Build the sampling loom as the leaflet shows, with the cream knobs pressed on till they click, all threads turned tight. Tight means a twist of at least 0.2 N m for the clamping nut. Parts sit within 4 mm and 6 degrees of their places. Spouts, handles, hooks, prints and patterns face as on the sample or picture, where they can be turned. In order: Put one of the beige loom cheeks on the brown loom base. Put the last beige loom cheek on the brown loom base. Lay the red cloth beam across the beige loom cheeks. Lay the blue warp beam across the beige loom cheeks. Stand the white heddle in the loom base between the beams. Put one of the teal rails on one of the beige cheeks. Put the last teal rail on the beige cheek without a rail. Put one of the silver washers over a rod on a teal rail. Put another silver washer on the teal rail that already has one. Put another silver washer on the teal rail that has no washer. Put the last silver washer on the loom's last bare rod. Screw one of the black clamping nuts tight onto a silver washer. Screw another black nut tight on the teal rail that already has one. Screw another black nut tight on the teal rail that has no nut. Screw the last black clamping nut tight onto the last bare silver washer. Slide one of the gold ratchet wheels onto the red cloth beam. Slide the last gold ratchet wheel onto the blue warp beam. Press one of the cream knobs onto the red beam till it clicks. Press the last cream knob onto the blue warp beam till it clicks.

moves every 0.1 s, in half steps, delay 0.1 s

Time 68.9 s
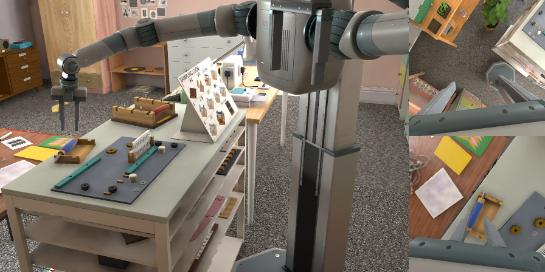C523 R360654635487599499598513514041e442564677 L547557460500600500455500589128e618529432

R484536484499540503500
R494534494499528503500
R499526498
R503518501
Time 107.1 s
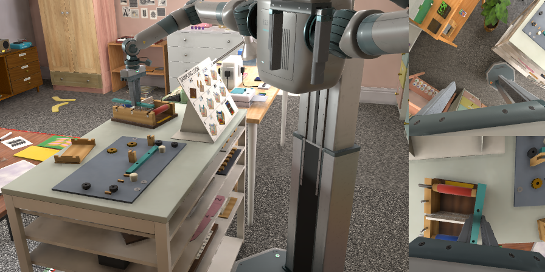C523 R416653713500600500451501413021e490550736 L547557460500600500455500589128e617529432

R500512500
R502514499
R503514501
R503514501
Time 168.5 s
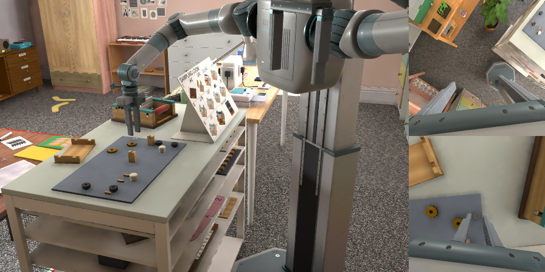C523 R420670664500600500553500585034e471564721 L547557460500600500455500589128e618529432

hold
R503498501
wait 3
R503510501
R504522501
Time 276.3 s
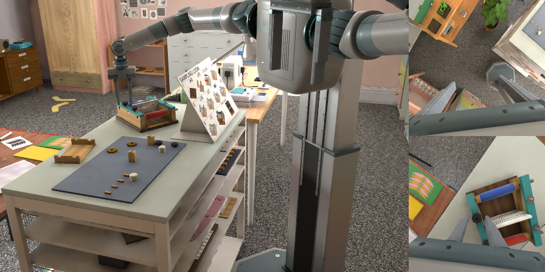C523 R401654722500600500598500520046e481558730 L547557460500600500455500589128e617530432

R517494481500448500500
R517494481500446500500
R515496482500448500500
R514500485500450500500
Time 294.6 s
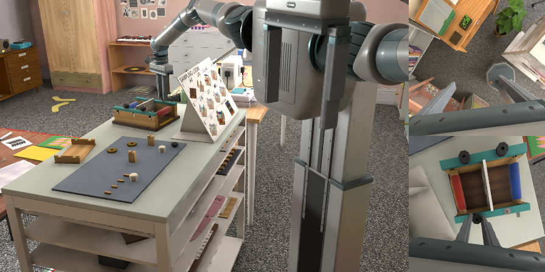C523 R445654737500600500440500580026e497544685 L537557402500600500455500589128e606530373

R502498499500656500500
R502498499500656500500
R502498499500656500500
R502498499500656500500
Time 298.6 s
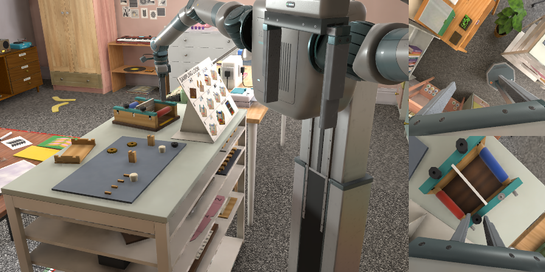C523 R445654737500600500469500595038e496543685 L537557402500600500455500589128e606530373

R502496499500342500500
R502498499500342500500
R503498498500340500500
R502498499500340500500
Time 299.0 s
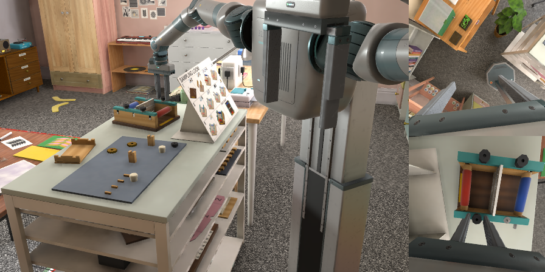C523 R445654737500600500409500541038e498544686 L537557402500600500455500589128e606530373

R502498499500346500500
R503498501500380500500
R504498500500430500462
R504496500500506500500
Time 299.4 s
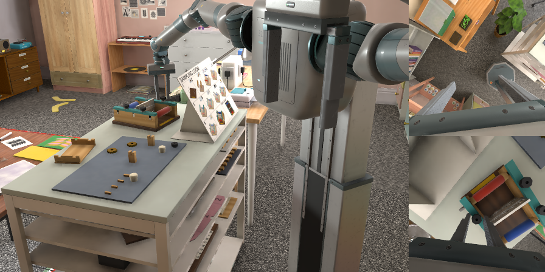C523 R445654737500600500406500467038e499546686 L537557402500600500455500589128e606530373

R504496500500574500500e496498500
R502496499500624500500
R501498497500646500500
R502498499500656500500
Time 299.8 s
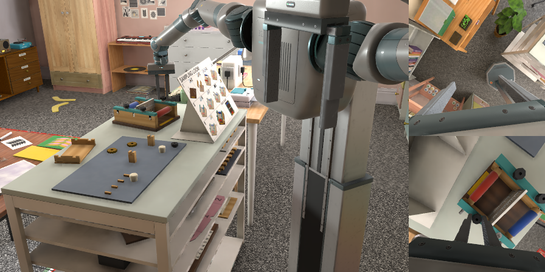C523 R445654737500600500400500500028e499545686 L537557402500600500455500589128e606530373

R502498499500658500500
R502498499500660500500e491496496
R502498499500660500500
R502498499500660500500
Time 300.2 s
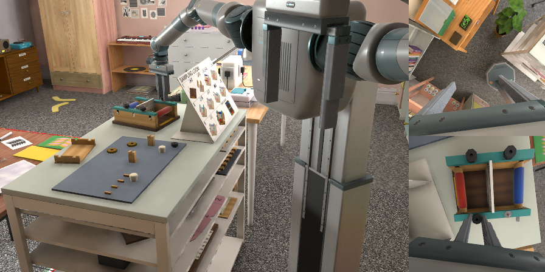C523 R445654737500600500432500574028e497544685 L537557402500600500455500589128e606530373

R502498499500660500500
R502498499500660500500
R502498499501660502500
R502498499501660502500
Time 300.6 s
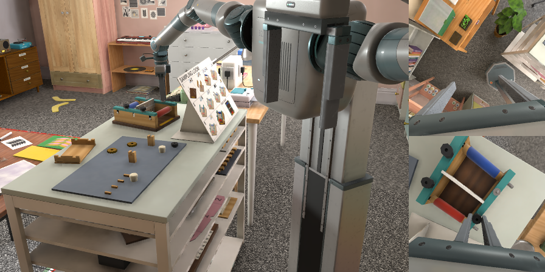C523 R445654737500600500509500600028e495543685 L537557402500600500455500589128e606530373

R502498499500660500500
R502498499500660500500
R502498499500660500500e491498496
R502498499500660500500
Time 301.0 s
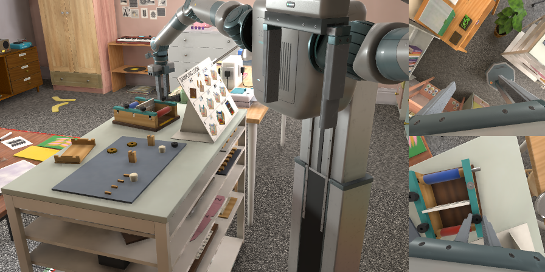C523 R445654737500600500580500560028e493541684 L537557402500600500455500589128e606530373

R502498499500660500500
R502498499500660500500
R502496499500660500500
R502496499500660500500
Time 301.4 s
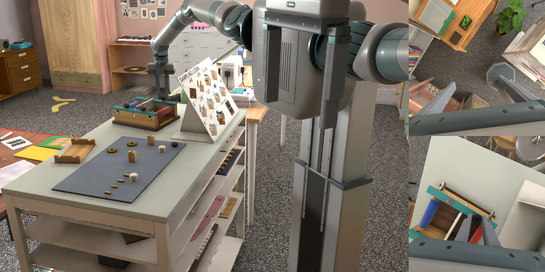C523 R445654737500600500598500480028e492541683 L537557402500600500455500589128e606530373

R500496500500660500500
R500496500500660500500
R500496500500660500500
R500496500500660500500e492498495
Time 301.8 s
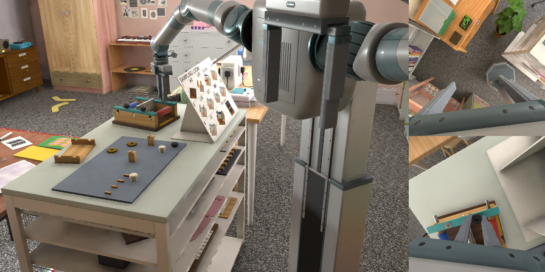C523 R445654737500600500551500414028e490540682 L537557402500600500455500589128e606530373

R502496499500652500500
R502496499500620500500
R502496499500578500500
R502496499500540500500
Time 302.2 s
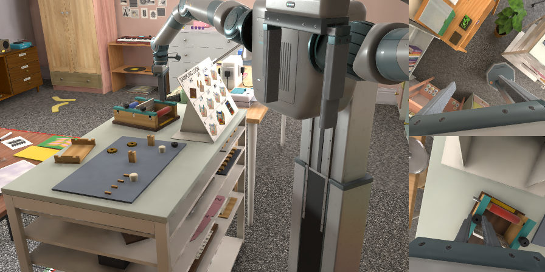C523 R445654737500600500479500402028e489539682 L537557402500600500455500589128e606530373

hold
hold
R502496499500502500500
hold
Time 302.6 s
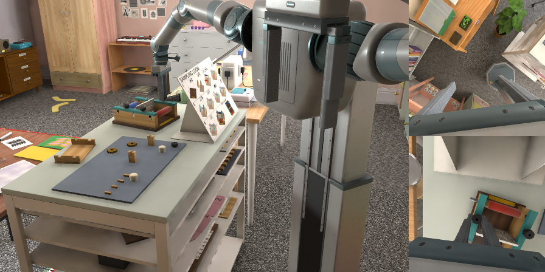C523 R445654737500600500467500405028e488539682 L537557402500600500455500589128e606530373

hold
R502496499500456500511
R502496499500412500500
R503496501500376500500
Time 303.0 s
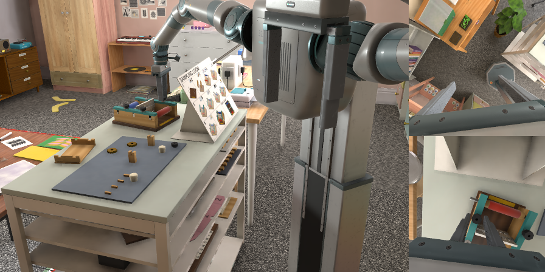C523 R445654737500600500475500403039e488539682 L537557402500600500455500589128e606530373

R503496501500360500500
R503498501500354500500
R503498501500352500500e515506505
R504498500500352500500
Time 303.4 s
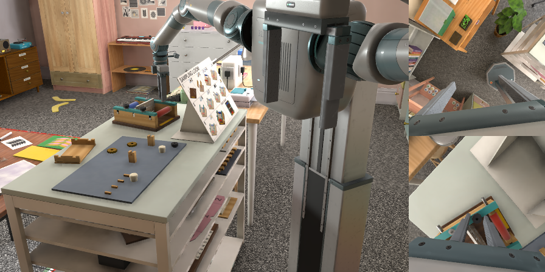C523 R445654737500600499545499411039e489540682 L537557402500600500455500589128e606530373

R503498501501352502500
R504496500501352502500
R503498501500352500500
R503498498500352500500
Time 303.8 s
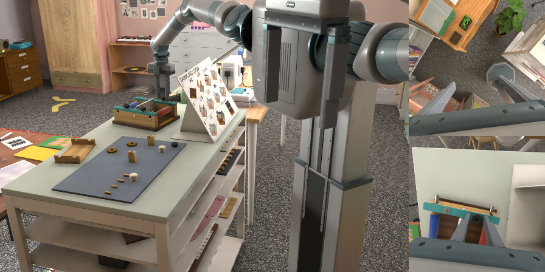C523 R445654737500600500595500468039e491541683 L537557402500600500455500589128e606530373

R502498499500352500500
R502498499500352500500
R503496501500352500500e518508506
R504498500500352500500
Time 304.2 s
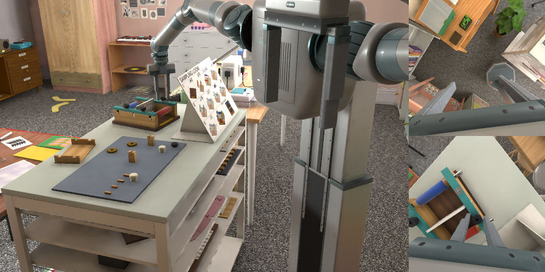C523 R445654737500600500590500543039e492541683 L537557402500600500455500589128e606530373

R503498498500352500500
R503498498500352500500
R502498499500352500500
R502498499500352500500
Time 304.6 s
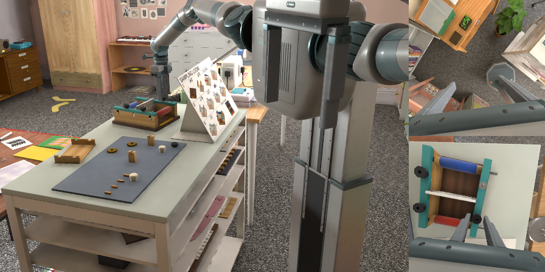C523 R445654737500600500534500594039e495542684 L537557402500600500455500589128e606530373

R502498499500352500500
R503496501500352500500
R502496499500352500500
R503496498500352500500e516508507
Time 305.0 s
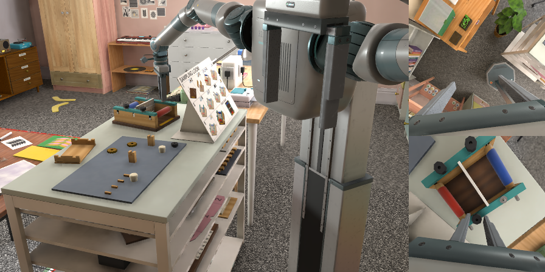C523 R445654737500600500458500591039e496543685 L537557402500600500455500589128e606530373

R503498498500358500500
R503498498500390500500
R503498498500434500461
R502498499500504500500
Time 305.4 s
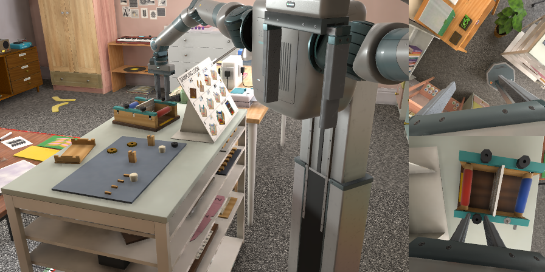C523 R445654737500600500410500543039e498544686 L537557402500600500455500589128e606530373

R502498499500568500500
R502498499498614501500
R502498499500636500500
R502498499500644500500
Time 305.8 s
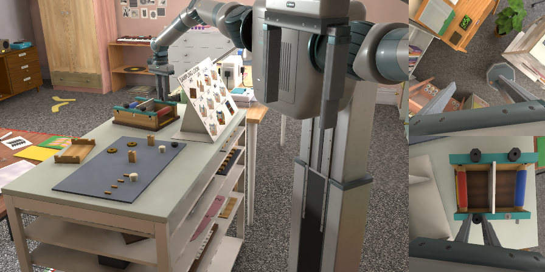C523 R445654737500600500427500568028e497544685 L537557402500600500455500589128e606530373

R502498499500648500500e493498497
R502498499501648502500
R502498499501648502500
R503498501501648502500
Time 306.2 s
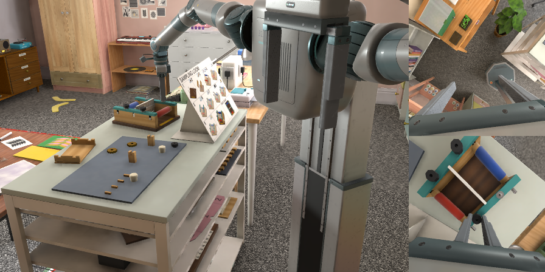C523 R445654737500600500495500600028e496543685 L537557402500600500455500589128e606530373

R502498499501648502500
R502498499501648502500
R502496499501648502500
R502496499501648502500
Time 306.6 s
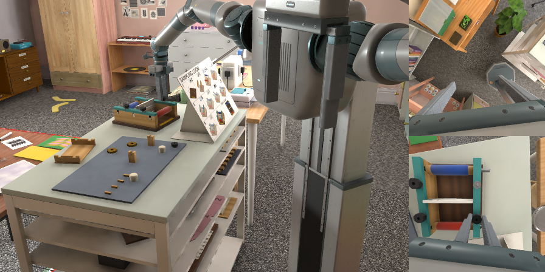C523 R445654737500600500566500575028e494542684 L537557402500600500455500589128e606530373

R502496499501648502500
R502496499501648502500
R502496499501648502500e494496499
R502496499501648502500
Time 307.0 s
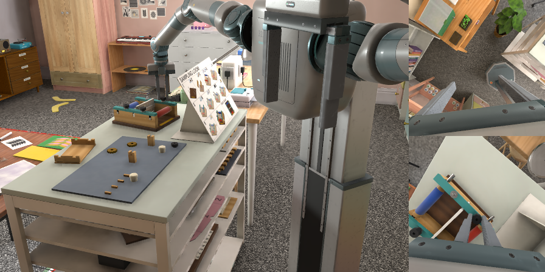C523 R445654737500600499600500507028e492541683 L537557402500600500455500589128e606530373

R502496499501648502500
R500496500500648500500
R501496502500648500500
R500496500500648500500
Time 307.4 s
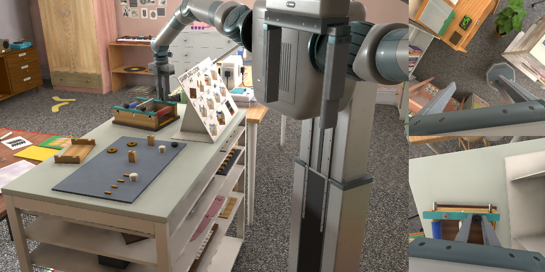C523 R445655737500600499576500435028e491540683 L537557402500600500455500589128e606530373

R501496502500650500500
R500496500500650500500
R501496502500642500500
R500496500500610500500
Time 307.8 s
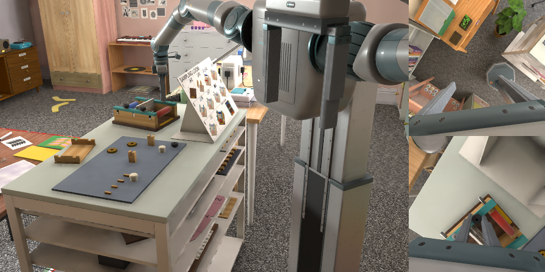C523 R445655737500600499509499400028e489540682 L537557402500600500455500589128e606530373

R501496502500574500500e502500499
hold
hold
hold
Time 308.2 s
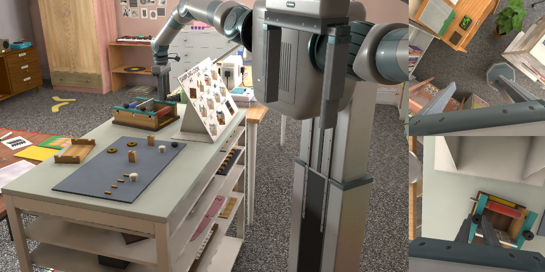C523 R445655737500600500469499405028e488540682 L537557402500600500455500589128e606530373

hold
hold
hold
R502496499500456500511
R502496499502414499500
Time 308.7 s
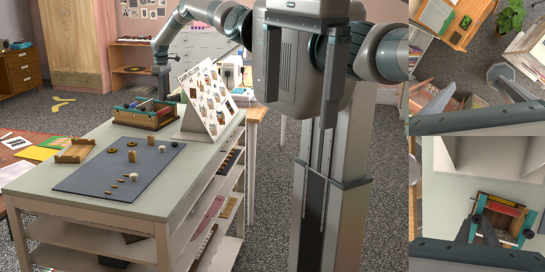C523 R445655737500600500467499406028e488540682 L537557402500600500455500589128e606530373

R503496501502376499500
R503498501502360499500
R504498500500354500500
R504496500500352500500
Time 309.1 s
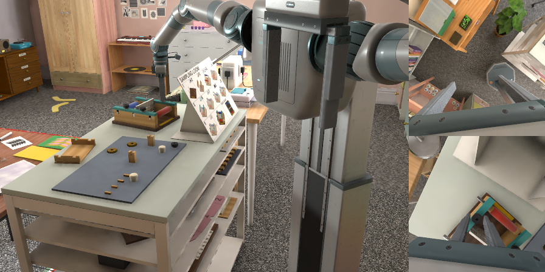C523 R445655737500600500517500402039e489540682 L536557402500600500455500589128e606530373

R504496500500352500500
R503496501500352500500
R502498499500352500500e514510508
R502498499500352500500
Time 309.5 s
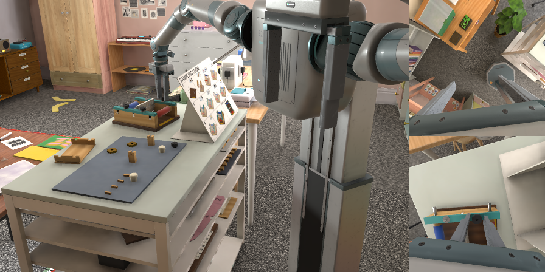C523 R445654737500600500581500442039e490540683 L537557402500600500455500589128e606530373

R502498499500352500500
R504498500500352500500
R504498500500352500500
R502498499500352500500
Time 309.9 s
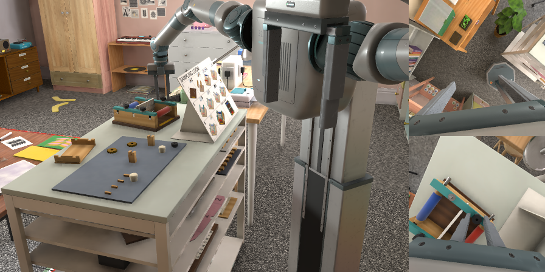C523 R445654737500600500599500516039e492541684 L537557402500600500455500589128e606530373

R502498499500352500500
R502498499500352500500
R502498499500352500500
R504498500500352500500e518508506
